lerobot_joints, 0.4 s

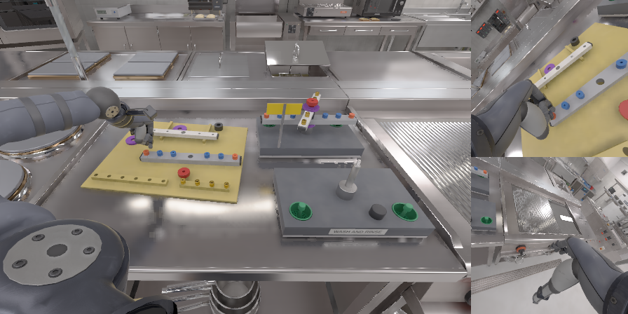R joints 126 69 -81 108 -88 98 -140, 458 -329 350, 0 0 -100, 100 0 0, 96, tips 15 -12 123, 21 106 124, 4 106 125, -13 107 122, -28 104 102. L joints 67 111 -79 102 76 -46 34, 373 648 65, 0 0 -100, -84 -54 0, 0, tips 21 -44 80, 17 -48 125, 6 -44 75, -10 -40 66, -23 -38 59. Torso joints 677. Base. Head 41 39. Camera 114 56 499, 58 51 -64, 66 -75 0
{"right_j1.pos": 126.1, "right_j2.pos": 68.5, "right_j3.pos": -81.1, "right_j4.pos": 108.2, "right_j5.pos": -87.8, "right_j6.pos": 97.8, "right_j7.pos": -140.2, "right_grip.pos": 100, "right_thumb_x.pos": 14.9, "right_thumb_y.pos": -12.0, "right_thumb_z.pos": 123.1, "right_index_x.pos": 21.1, "right_index_y.pos": 105.6, "right_index_z.pos": 124.2, "right_middle_x.pos": 3.9, "right_middle_y.pos": 106.3, "right_middle_z.pos": 125.3, "right_ring_x.pos": -12.6, "right_ring_y.pos": 106.7, "right_ring_z.pos": 121.6, "right_little_x.pos": -28.1, "right_little_y.pos": 104.4, "right_little_z.pos": 102.2, "left_j1.pos": 67.0, "left_j2.pos": 111.2, "left_j3.pos": -78.6, "left_j4.pos": 102.4, "left_j5.pos": 75.7, "left_j6.pos": -45.6, "left_j7.pos": 34.1, "left_grip.pos": 0, "left_thumb_x.pos": 21.2, "left_thumb_y.pos": -43.9, "left_thumb_z.pos": 80.3, "left_index_x.pos": 17.2, "left_index_y.pos": -47.9, "left_index_z.pos": 124.5, "left_middle_x.pos": 5.9, "left_middle_y.pos": -43.7, "left_middle_z.pos": 74.6, "left_ring_x.pos": -10.0, "left_ring_y.pos": -39.8, "left_ring_z.pos": 65.9, "left_little_x.pos": -22.6, "left_little_y.pos": -38.4, "left_little_z.pos": 59.4, "t1.pos": 676.9, "forward.pos": 0.0, "left.pos": 0.0, "turn_left.pos": 0.0, "pan.pos": 41.4, "tilt.pos": 39.5}

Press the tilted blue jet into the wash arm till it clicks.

{"right_j1.pos": 126.0, "right_j2.pos": 68.5, "right_j3.pos": -81.1, "right_j4.pos": 108.2, "right_j5.pos": -87.8, "right_j6.pos": 97.7, "right_j7.pos": -140.2, "right_grip.pos": 100, "right_thumb_x.pos": 14.9, "right_thumb_y.pos": -12.0, "right_thumb_z.pos": 123.1, "right_index_x.pos": 21.1, "right_index_y.pos": 105.6, "right_index_z.pos": 124.3, "right_middle_x.pos": 3.9, "right_middle_y.pos": 106.3, "right_middle_z.pos": 125.3, "right_ring_x.pos": -12.6, "right_ring_y.pos": 106.7, "right_ring_z.pos": 121.6, "right_little_x.pos": -28.2, "right_little_y.pos": 104.3, "right_little_z.pos": 102.2, "left_j1.pos": 67.3, "left_j2.pos": 109.9, "left_j3.pos": -83.8, "left_j4.pos": 103.3, "left_j5.pos": 70.8, "left_j6.pos": -41.7, "left_j7.pos": 39.0, "left_grip.pos": 0, "left_thumb_x.pos": 21.6, "left_thumb_y.pos": -44.3, "left_thumb_z.pos": 80.6, "left_index_x.pos": 17.0, "left_index_y.pos": -47.5, "left_index_z.pos": 124.6, "left_middle_x.pos": 5.8, "left_middle_y.pos": -43.4, "left_middle_z.pos": 74.8, "left_ring_x.pos": -10.0, "left_ring_y.pos": -39.5, "left_ring_z.pos": 66.5, "left_little_x.pos": -22.6, "left_little_y.pos": -38.4, "left_little_z.pos": 59.3, "t1.pos": 677.1, "forward.pos": 0.0, "left.pos": 0.0, "turn_left.pos": 0.0, "pan.pos": 41.4, "tilt.pos": 39.5}
